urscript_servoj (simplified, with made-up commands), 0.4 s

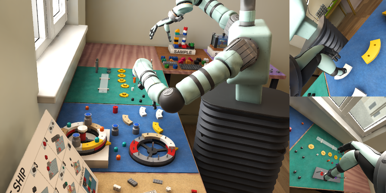R joints 110 65 -75 130 -138 103 -121, 447 -108 1055, 0 0 -100, 100 0 0, 81, tips 13 -10 103, 18 89 104, 3 90 105. L joints 51 46 -47 104 148 -135 -51, 359 169 811, -1 0 -100, 97 23 -1, 36, tips 13 -15 105, 18 -63 105, 3 -64 106. Torso joints 209. Base. Camera 162 1348 1428, 21 -88 -43, -96 -26 8
right: servoj([1.9189, 1.1420, -1.3128, 2.2677, -2.4083, 1.7936, -2.1151])
right: rq_move(0)
right: set_thumb([0.013, -0.010, 0.103])
right: set_index([0.018, 0.089, 0.104])
right: set_middle([0.003, 0.090, 0.105])
left: servoj([0.8841, 0.7987, -0.8266, 1.8166, 2.5793, -2.3643, -0.8956])
left: rq_move(142)
left: set_thumb([0.013, -0.015, 0.105])
left: set_index([0.018, -0.063, 0.105])
left: set_middle([0.003, -0.064, 0.106])
set_torso([0.209])
set_base([0.000, 0.000, 0.0000])

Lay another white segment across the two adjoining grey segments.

right: servoj([1.9183, 1.1427, -1.3118, 2.2689, -2.4080, 1.7930, -2.1142])
left: servoj([0.9186, 0.6854, -0.8738, 1.7157, 2.5271, -2.3880, -0.9299])
left: rq_move(141)
left: set_index([0.018, -0.064, 0.105])
left: set_middle([0.003, -0.063, 0.106])
set_base([0.000, 0.000, -0.0003])
